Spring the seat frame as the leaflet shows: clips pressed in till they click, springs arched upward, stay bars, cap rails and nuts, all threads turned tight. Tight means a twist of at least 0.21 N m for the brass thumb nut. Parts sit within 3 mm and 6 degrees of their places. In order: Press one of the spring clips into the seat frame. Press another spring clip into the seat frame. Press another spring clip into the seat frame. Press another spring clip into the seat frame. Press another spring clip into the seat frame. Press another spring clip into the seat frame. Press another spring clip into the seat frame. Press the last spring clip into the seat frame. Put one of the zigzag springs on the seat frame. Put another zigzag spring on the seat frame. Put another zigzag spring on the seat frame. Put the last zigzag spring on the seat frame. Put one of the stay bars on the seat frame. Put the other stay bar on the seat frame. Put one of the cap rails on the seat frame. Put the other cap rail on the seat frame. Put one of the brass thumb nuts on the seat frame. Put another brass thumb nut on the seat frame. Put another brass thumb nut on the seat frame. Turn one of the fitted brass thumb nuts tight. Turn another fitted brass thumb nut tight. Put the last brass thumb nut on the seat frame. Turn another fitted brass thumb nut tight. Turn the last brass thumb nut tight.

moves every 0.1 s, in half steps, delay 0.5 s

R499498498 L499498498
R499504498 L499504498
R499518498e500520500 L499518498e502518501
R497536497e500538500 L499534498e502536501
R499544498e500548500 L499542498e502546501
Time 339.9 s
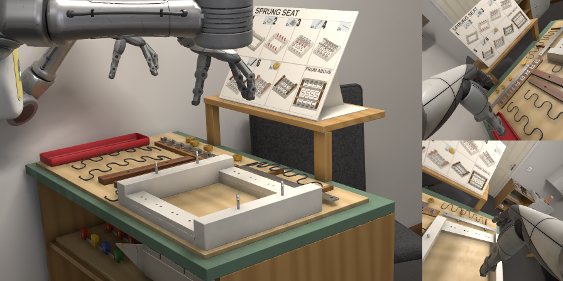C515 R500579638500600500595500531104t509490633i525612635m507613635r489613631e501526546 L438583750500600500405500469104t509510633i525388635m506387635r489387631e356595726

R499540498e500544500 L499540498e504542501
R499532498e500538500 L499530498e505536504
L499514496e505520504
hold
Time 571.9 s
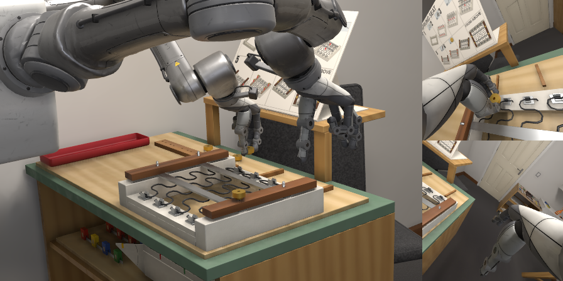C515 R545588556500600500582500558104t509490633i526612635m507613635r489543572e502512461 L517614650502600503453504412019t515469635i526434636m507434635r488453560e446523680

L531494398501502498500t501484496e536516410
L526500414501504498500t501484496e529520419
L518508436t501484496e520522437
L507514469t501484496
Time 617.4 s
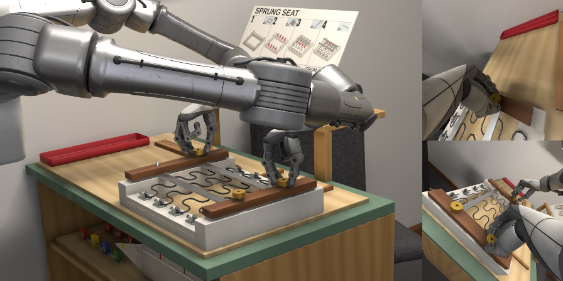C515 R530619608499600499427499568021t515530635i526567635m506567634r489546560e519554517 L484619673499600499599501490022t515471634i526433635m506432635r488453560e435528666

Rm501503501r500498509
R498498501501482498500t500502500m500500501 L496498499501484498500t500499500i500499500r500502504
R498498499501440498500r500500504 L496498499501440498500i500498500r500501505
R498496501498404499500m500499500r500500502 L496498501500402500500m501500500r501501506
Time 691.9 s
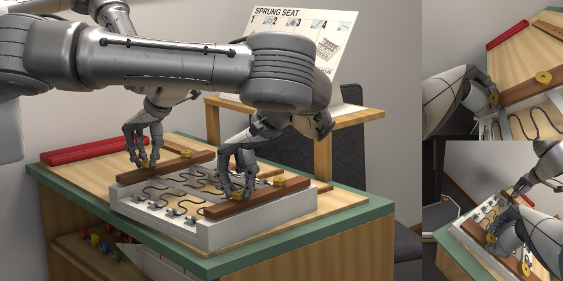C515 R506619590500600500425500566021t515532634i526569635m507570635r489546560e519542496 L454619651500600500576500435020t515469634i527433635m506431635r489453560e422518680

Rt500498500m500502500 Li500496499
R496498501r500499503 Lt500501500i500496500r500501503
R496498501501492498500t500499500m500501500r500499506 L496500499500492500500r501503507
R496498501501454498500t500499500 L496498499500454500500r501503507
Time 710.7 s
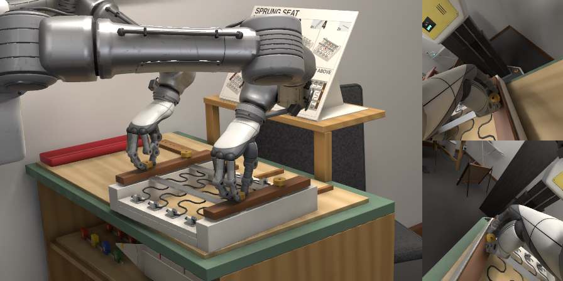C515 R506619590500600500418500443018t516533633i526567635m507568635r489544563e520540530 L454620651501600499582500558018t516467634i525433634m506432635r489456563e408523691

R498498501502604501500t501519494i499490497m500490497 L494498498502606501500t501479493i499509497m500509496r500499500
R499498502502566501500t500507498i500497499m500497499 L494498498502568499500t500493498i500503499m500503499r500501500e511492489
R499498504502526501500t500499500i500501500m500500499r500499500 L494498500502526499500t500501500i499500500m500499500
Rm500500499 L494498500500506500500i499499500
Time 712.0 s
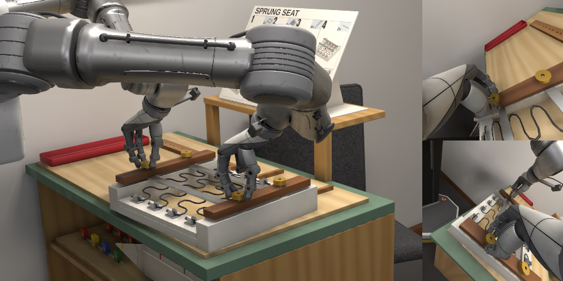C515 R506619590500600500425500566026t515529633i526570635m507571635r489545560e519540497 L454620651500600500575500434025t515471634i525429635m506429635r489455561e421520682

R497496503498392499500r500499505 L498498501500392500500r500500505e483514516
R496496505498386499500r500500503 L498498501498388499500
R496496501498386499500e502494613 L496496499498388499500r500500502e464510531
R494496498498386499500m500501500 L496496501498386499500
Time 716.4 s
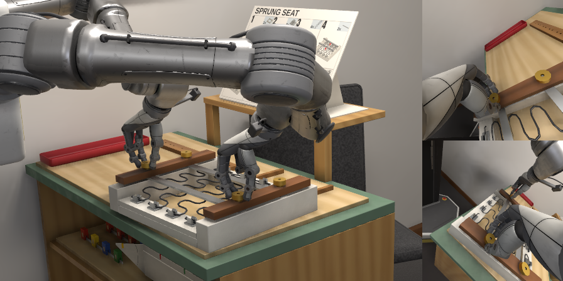C515 R506619590500600500425500566023t515530634i526569635m507570635r489546560e519540497 L454620651500600500575500434022t515470634i526431635m506431635r489454561e420521682

R496498499501454498500r500497507 L498498501501454498500i500499500m501499500r500501506e502504499
R496498501501414498500t500501500r500498507 L498498501500412500500r500501506
R497496503498392499500r500499505 L497498503498392499500r500501506
R497496503496386499500r500500504 L497498503498388499500m500499500e472516525
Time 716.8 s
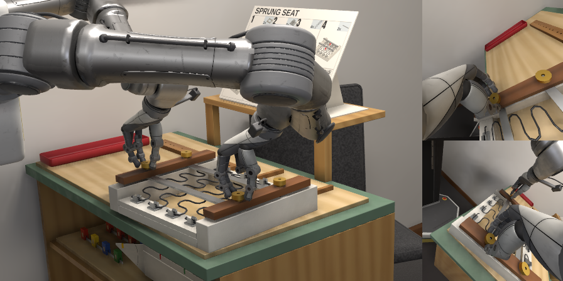C515 R506619590500600500425500566030t515527634i526574635m507574635r489546561e519540497 L454620651500600500575500434028t515472634i526427635m506428635r489454561e420521682

R495496503498386499500 L496496501498388499500
R494496498498386499500 L496496499498386499500r500500501e453504535
R497496497497386497500 L494498498498386499500
R496496499497386497500 L496498499498386499500e434500542
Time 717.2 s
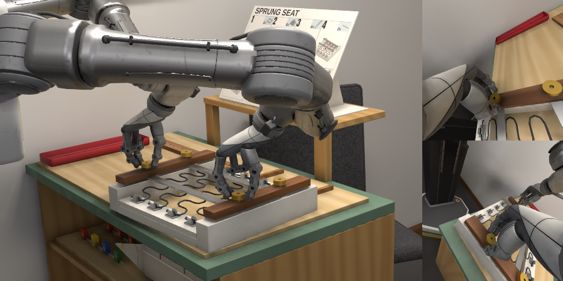C515 R506619590500600501405500530031t515527634i525574635m507574635r489543568e520542509 L454619651501600501596500471029t515472634i526427635m507427635r489456567e418523684

R498498501499388498500 L496498499498388499500
R498500499498388499500 L498500499498386499500e423488539
R499500498497386497500 L498500499498386499500e422476532
R499498498499394498500 L498498499499394498500
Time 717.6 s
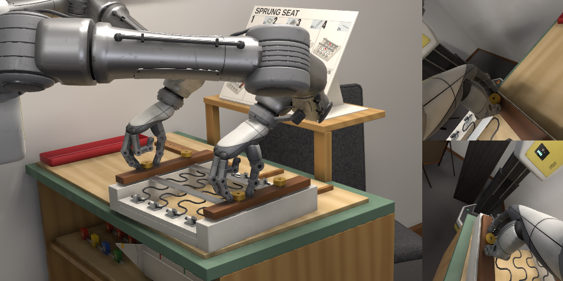C515 R506619590500600501413500450030t515527634i525574635m507574635r489543571e520541529 L454619651501600501587499550030t515472634i526426635m507426635r489457571e408524691

R499498498499432498500 L496498499499434498500
L497498497499474498500
R501500498498496499500 L501500496
L501500496498500499500
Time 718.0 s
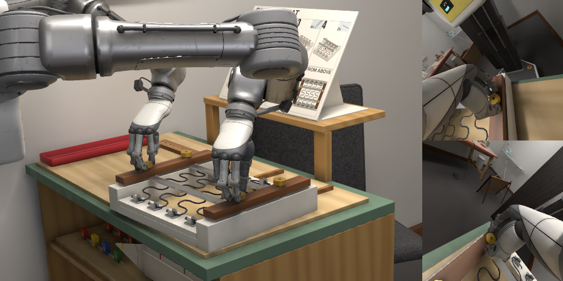C515 R506619590499600501477501403030t515527634i525574635m507574635r489543571e518535541 L453620651500600501522499597030t515472634i526426635m507426635r489457571e393520699

L499498498
Le507500498
hold
hold
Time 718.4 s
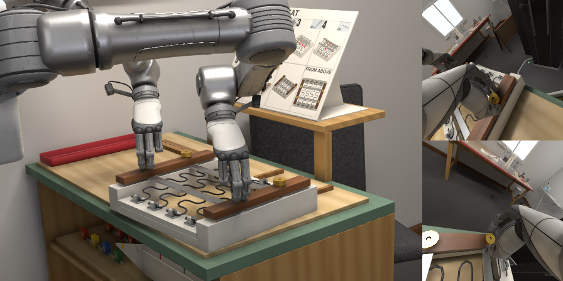C515 R506619590500600500517500401030t515527634i525574635m507574635r489543571e517532543 L453620651500600500482500598030t515472634i526426635m507426635r489457571e387517701

hold
hold
R499500498 L501500498
R499500496 L501500496
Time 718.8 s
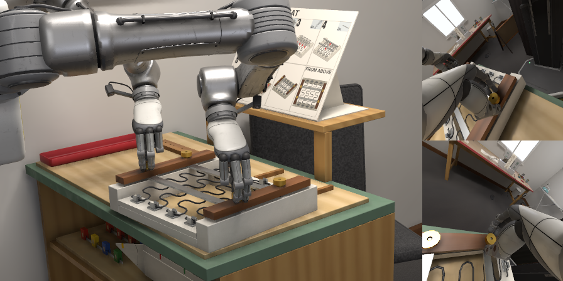C515 R506619590500600500517500401030t515527634i525574635m507574635r489543571e517532544 L453620651500600500483501598030t515472634i526426635m507426635r489457571e387516700

hold
hold
hold
hold
Rt500501500i500499500m500498500 L497496497t500499500
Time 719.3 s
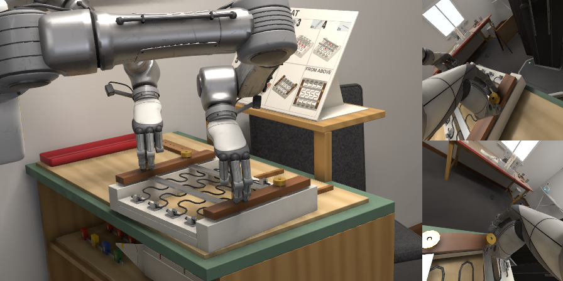C515 R506620590500600500517500401030t515527634i525574635m507574635r489543571e517532543 L454620651500600500483501598030t515472634i526426635m507426635r489457571e387516700

Rt501504500i500495500m500495500 Lt501496500i500504500m500504500
Rm500495500
Ri500495500m500495500 Lt500499500
R501498498t500498500i500495500m500495500 Lt500502500i500504500m500504500
Ri500495500m500499500 Li500504500
Ri500497500 Lm500504500
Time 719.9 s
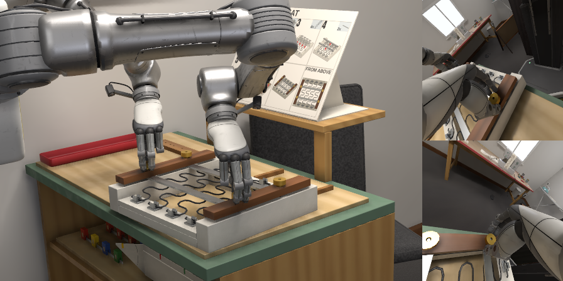C515 R506620590500600500517500401029t515528634i525573635m507573635r489543571e517532543 L453620651500600500483501598029t515472634i526426635m507426635r489457571e387516700

Rt501515497i499494498m500493497r500500499 Li500504500m500499500
Rt503529491i498488495m499486494r500500497 Li500504500
Rt503529491i498488495m499486494 Lt501493499i499502499m500503499
Rt503527491i498487495m499486494r500500497 Lt502481495i498508497m500509497r500499498
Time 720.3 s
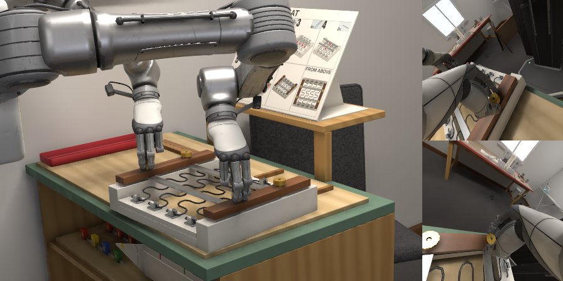C515 R506620590500600500517500401023t515528634i525567636m507568636r489543571e517532543 L453620651500600500483501598024t515471634i526431635m507431635r489457571e387516700

Rt502526491m500485494r500500497 Lt502481495m500510497r500500497
Rt502526491r500500497 Lt502480494i498510496m500510496r500500497
Rt502526491r500500497 Lt502477492i498512495m499511495r500500497
Rt503530488i498486494m498484492r500501497 Lt502475492i498513496m499512495r500500497
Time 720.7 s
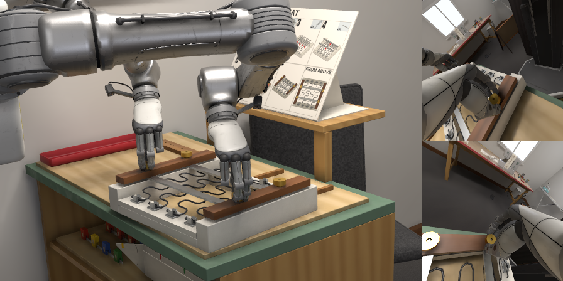C515 R506620590500600500517500401019t515531634i525565635m507567635r489544569e517532543 L453620651500600500483501598024t515472634i526434636m507431635r489457571e387516700

Rt503534486i497484494m498482491r500501497 Lt502475492r500500497
Rt504537484i497482493m498480490r500501497 Lt502476492r500499497
Rt503534486i497484494m500482491r500501497 Lt502476491r500499497
Rt502526491i498488496m500485494 Lt502475491r500499497
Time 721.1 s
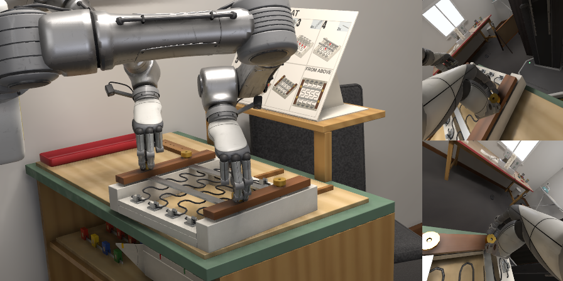C515 R506620590500600500517500401018t515531634i525565635m508567636r489544566e517532543 L453620651500600500483501598019t515469634i526434635m507433635r489457568e387516700

Rt502526491r500501499 Lt502476491r500499497
Rt502528490i498487495m499484493r500502499 Lt501476492
Rt502527490m499485493 Lt501476492r500499499
Rt501526491 Lt501476492r500499499
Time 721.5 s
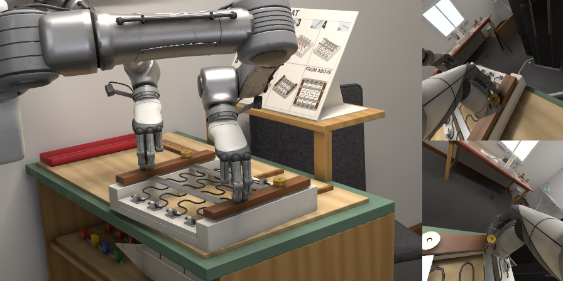C515 R507620590500600500517500401017t516532634i526565635m505566635r489545562e517532543 L453620651500600500483501598018t515469634i526435635m506434635r489456564e387516700

Rt502528490i497487495m499484493 Lt501476492
Rt501527490m500485493 Lt501476492
R497498497500508500500t501526491i497488496 L499498498502508501500t501476492
R497498497500522500500t501526490 L499496498502524501500t501476492
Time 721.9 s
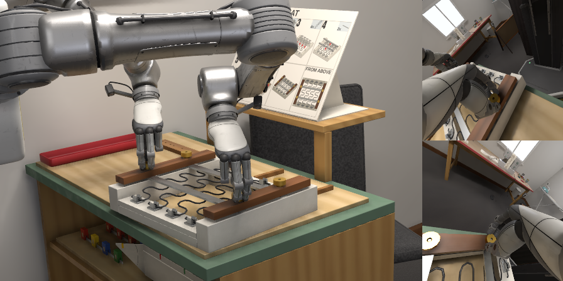C515 R506620590500600500517500401018t515532634i526565635m506567636r489547560e517532543 L453620651500600499483501598018t515469634i526435635m506434635r489454561e387516700

R497498497502548501500t501528490i498487495m499484493 L499498498500550500500t501476491
R498498499502582501500t502532487i498485494m499483491e504526485 L499498498500582500500t501474490i497512495m500513494e552536484
R498498499500604500500t502530488m499483492 L499498498500604500500t502470488i497514494m500514493e577532470
R498498499500610500500t501526491i497488496m500485493 L499498498502612501500t502467486i497516493m500516492
R498498499502586501500t501529489i497487495m500482492 L499498498502614501500t502465485i497517493m499517492e588518454
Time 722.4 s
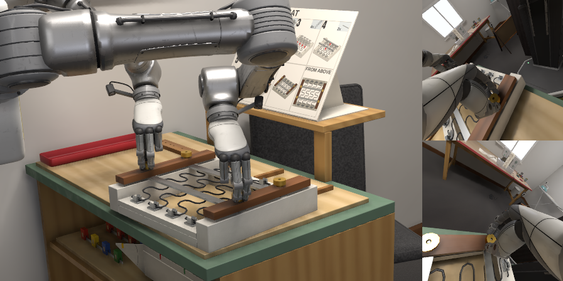C515 R506620590500600500510499400018t515531634i525565635m507567636r489547560e517533543 L453620651500600500490500600018t515468634i526435635m506434635r489454560e389517700

R498498499502544501500t502532487i497485494m499480490 L499496498502614501500t502465485
R498498501t502536485i497483493m498478489 L499496498502588501500t502465485
Rt502536485 L499498498502544501500t502465485e533504478
Rt502535485i497485494 Lt502466485
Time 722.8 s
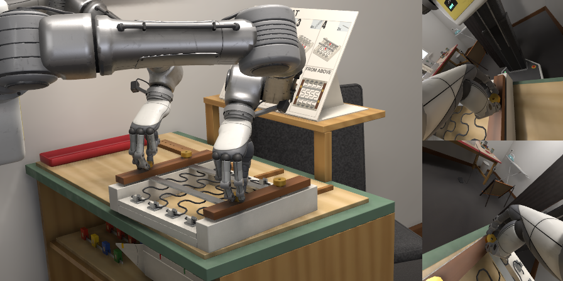C515 R506620590500600499446499416017t516532634i526564635m506568636r489547560e519538537 L453620651501600500555500584017t516468633i526435635m507434634r489454560e401524696

Rt502535484i496484493m501477488 L497496497500502500500t502466485
Rt502535485 Lt502466485
Rt502535485 Lt502466485
R498498501502508499500t502535484m493478489 L497496495500508500500t502466485
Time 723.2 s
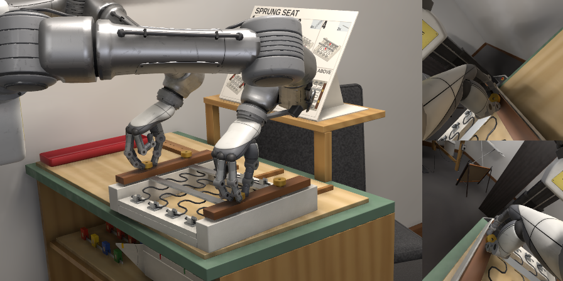C515 R507620589500600499430499428016t516533634i526564635m505568636r489547560e519540533 L453620651500600500592500539017t516468633i527436635m506434634r489454560e412525689

R498498501501522498500t502535484 L497496495500524500500t502466485
R498498501500538500500t502535484 L499498496501550498500t502466485e526500480
R497498503502550501500t502535485m496477489 L499498496501582498500t502466485
R497498503502542499500t502535485 L499496496502578501500t502466485e533492472
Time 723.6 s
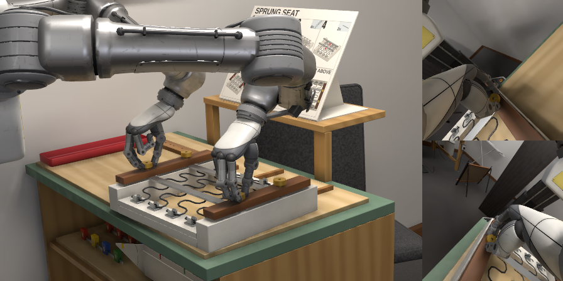C515 R506620589500600499430499428017t516533634i525564635m512568635r489547560e519540533 L454620651500600500593500538017t516468633i527436635m506434634r489454560e412525689

R497498503502522499500t502534485m499476488 L497496495502544501500t501467485
Rt502534485m504480490 Lt501467486
Rt501534485 Lt501467486
Rt501534485i496481492m498480490 Lt501466485
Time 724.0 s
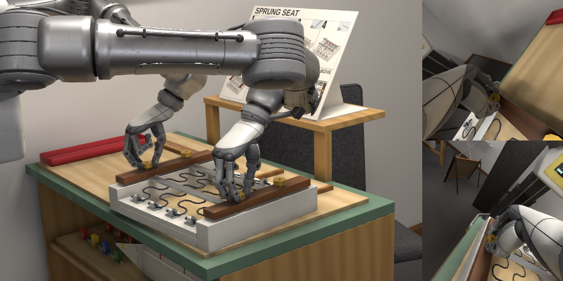C515 R507620589500600499415499448017t516533633i525564635m507569636r489547560e520541528 L454620651500600500600500504016t516467633i527435635m506434634r489454560e416524686

R498498499500508500500t501534485 L497498497500508500500t501466485
R498498499500522500500t501534485m499479489 L497498497500524500500t501467486
R498498499502534499500t501534485 L497496497501550498500t501467486
R498498499502538499500t501534485 L497498497501582498500t501467486e514490487
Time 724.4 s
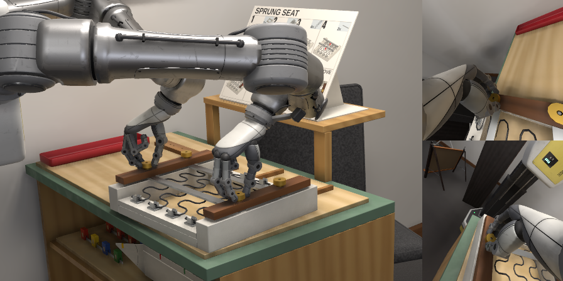C515 R506620590500600500410500456017t516534633i526566635m507567635r489547560e520542526 L454620651500600500599500485016t516468633i527436635m506434634r489454560e418524684

R498498501500530500500t501534485 L497498497500578500500t501467485m500517491
R498498501500516500500t500534485 L497496497500544500500t501467486
Rt500534484i496481492 Lt501467486i495517493
Rt500534484 Lt501467486
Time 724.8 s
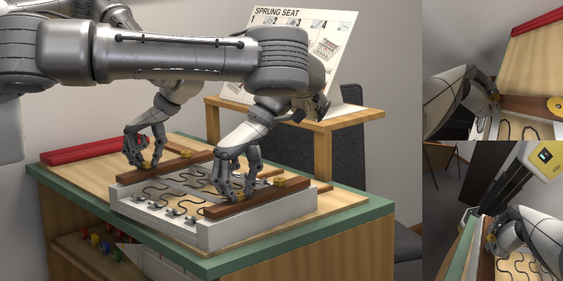C515 R506620590500600500405500469015t516534633i526565635m500564634r489547560e520543522 L454620651500600500594500467016t516467633i527435635m506434634r489454560e419523683

Rt499534485m506481490 Lt501467486
Rt499518494i498490497m505488494 Lt500482494i498509497m500509496
Rt500500501i500499500m499499500 Lt500499500i501501500m500501500
Rt500499500i500501500m498500500 Lt500501500i501500500m500499500
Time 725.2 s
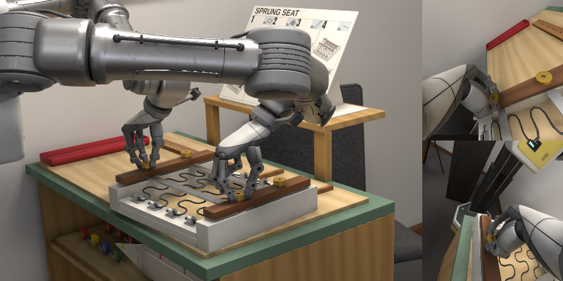C515 R506620590500600499402500482014t516534633i526565635m500563634r489547560e521543519 L454620651500600500577500436016t516467633i527435635m506434634r489454560e420522682

L497498497i501500500
R498498501t500500499i499501499m499500499 Lt500500499i500500499m500500499
Rt500500499i499501499m499501499r500500501 Lt500501499i499500499m500500499
Rt499496500i499505500m500506500r500499503 Lt499505500i499496500m500496500r500500501
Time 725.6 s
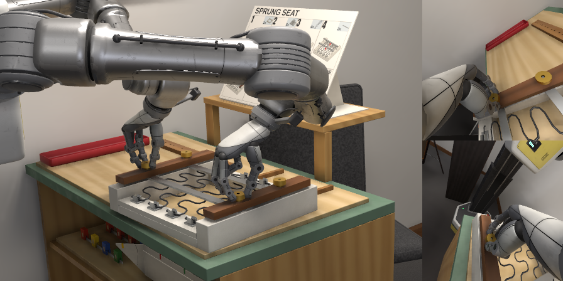C515 R506620590500600499402500482016t516533634i527566635m502565635r489547560e521543519 L454620651500600500577500436018t516468633i526434635m506433635r489454560e420522682

Rt499495500i499506500m503508500r500497506 Li499494500m501494500r500502505
Rt499497501i499506500m504506501r500497507 Lt500502501i498493500r500501506
Ri499502501m505503501r500498507 Lt500500501i499496500r500501506
Rr500499505 Li499499501m500500501r500501506
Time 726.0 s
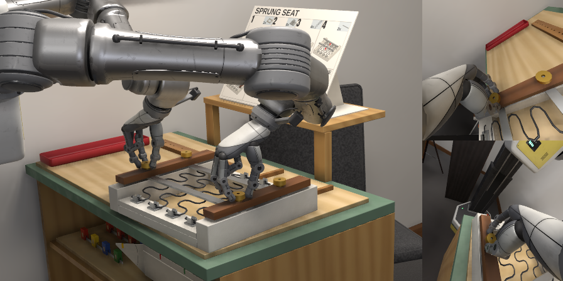C515 R506620590500600499401500483020t515531633i527569635m499566634r489547560e521543519 L454620651500600500577500436022t515469633i527432635m506431635r489454560e420522682

Ri500499500m503500500 Li500501500r500501505
Rm502500500r500500502
hold
hold
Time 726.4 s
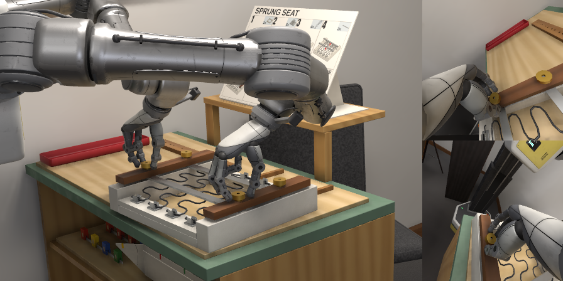C515 R506620590500600500401500483031t515527634i525575635m503573635r489544568e521543519 L454620651500600500577500436032t515473634i525425635m506426635r489455566e420522682

hold
hold
R496498501 L496498501
hold
L498500501
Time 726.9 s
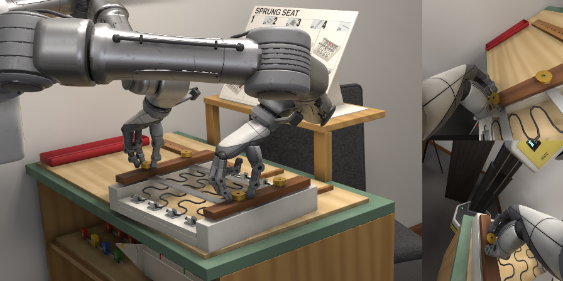C515 R506620590500600500401500483030t515527634i525574635m506574635r489544571e521543519 L454620651500600500577500436031t515473634i525426635m506426636r489456571e420522682

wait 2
R498498501 L496496499500456500500
L496496501500410500500
L498496501500388500500e481512517
L498498501498388499500
L498496499498388499500e465512530
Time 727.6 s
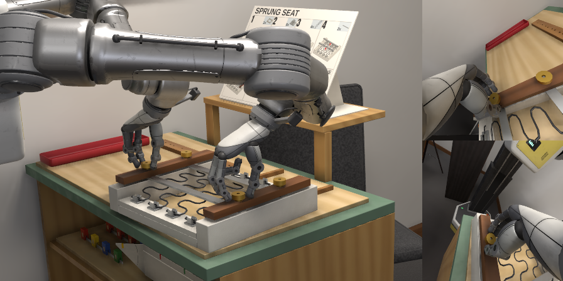C515 R506620590500600500401500483030t515527634i525574635m506574635r489544571e521543519 L454620651500600500577500436031t515473634i525426635m506426636r489456571e420522682

L496496499498388499500
L496498501498386499500e446504539
L498498501498386499500
L498500499498388499500e428496540
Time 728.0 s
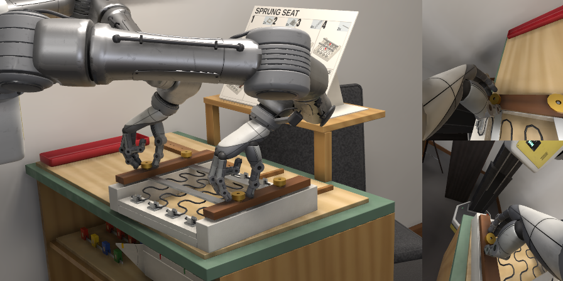C515 R506620590500600500401500483030t515527634i525574635m506574635r489544571e521543520 L453619651500600501600500492031t515473634i525426635m506426636r489456571e416524686

L496500499498388499500
L498500499499388498500e422476532
L498500499499394498500
L498498499498432499500
